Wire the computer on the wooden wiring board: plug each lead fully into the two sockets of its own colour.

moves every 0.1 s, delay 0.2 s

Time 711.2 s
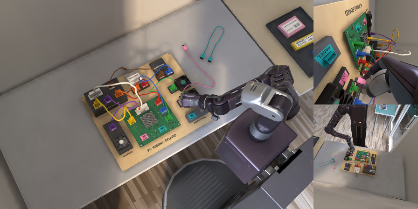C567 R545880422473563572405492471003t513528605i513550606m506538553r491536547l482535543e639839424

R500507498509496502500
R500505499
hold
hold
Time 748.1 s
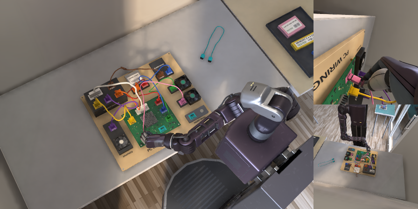C567 R504883380452550572414491449000t513533606i514545606m505536562r492534555l482532550e598856402

Rm500500497l501500498
Rm500500497r500500498
R500502499r500500498l500500498
R499502498m500500497r500500498l500500498
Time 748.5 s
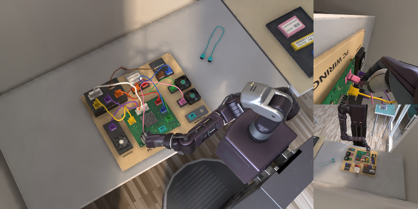C567 R504882380452550572414491449000t514533605i515545606m505536559r492534553l483532548e598856402

Rr500500498
Rm500500498r500500498l500501498
R500502499m500500498r500501498
Rm500501498
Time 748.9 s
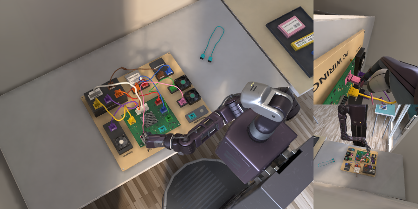C567 R504883380452550572414491449000t513533605i515545606m505536556r492533550l482533546e597856401

Rl500501499
Rr500501499
Rl500501499
hold
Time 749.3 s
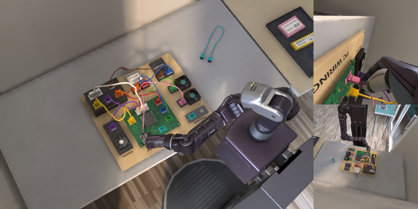C567 R504883380452550572414491449000t513533605i515545606m505537553r492534548l482534544e597856401

R499503500r499501499l500501499
R499504500499500500500
R500504501498500501500
R500505501
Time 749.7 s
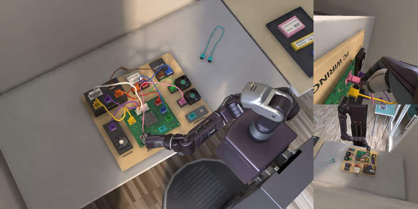C567 R504883379451550572415490449000t513534605i515545606m505537553r492535547l482535543e597856401

R500506501498500500500
R500506501
hold
hold
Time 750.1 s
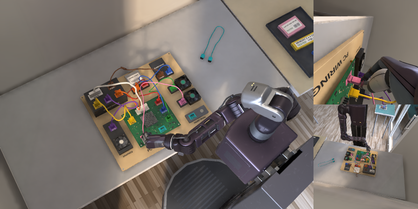C567 R504883379450551571415488449000t513534605i515545606m505537553r491536547l482535543e598856401

R499506501
hold
hold
R500507502499500500500
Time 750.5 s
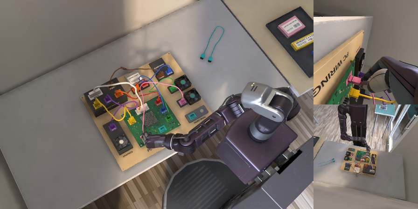C567 R504883379450551571415487449000t513534605i515545606m505537553r491536547l482535543e598856401

R500508502498500500500
R500510503497501500500
R500510502497501500500
R500510502
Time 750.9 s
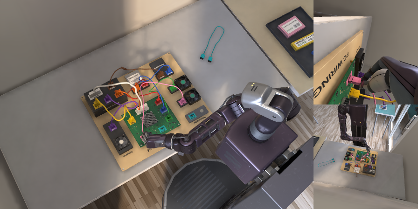C567 R504883380450551570415486449000t512535605i515545606m505537553r491536547l482535543e599856401

hold
hold
R500506502
R500503501
R499500500
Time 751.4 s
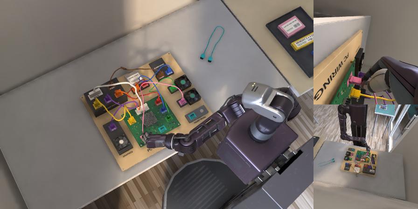C567 R504884380449551569415483450000t511535605i514546606m505537553r491536547l482535543e599856401

R499498500500500499500e498498503
R500498499i502481492e498498504
hold
Rt502511496i501485494
